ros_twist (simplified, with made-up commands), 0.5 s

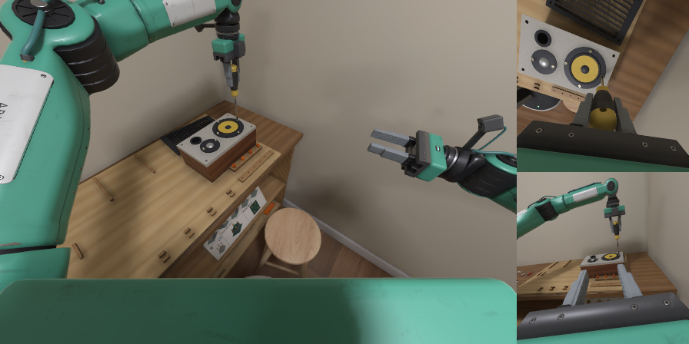R 448 -284 268, 50 87 0, 87 -50 0, 48. L 754 83 280, 0 0 -100, 89 -46 0, 33. Base. Head 0 50. Camera 131 -3 538, 63 0 -77, 0 -100 0

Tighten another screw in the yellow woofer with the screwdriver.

right_twist: {linear: {x: 0.000, y: 0.000, z: 0.000}, angular: {x: 0.00, y: 0.00, z: 0.00}}
right_gripper: {position: 0.048}
left_twist: {linear: {x: 0.000, y: 0.000, z: -0.006}, angular: {x: 0.01, y: 0.00, z: 0.03}}
left_gripper: {position: 0.000}
cmd_vel: {linear: {x: 0.000, y: 0.000}, angular: {z: 0.000}}
head: {pan: 0.00, tilt: 0.00}
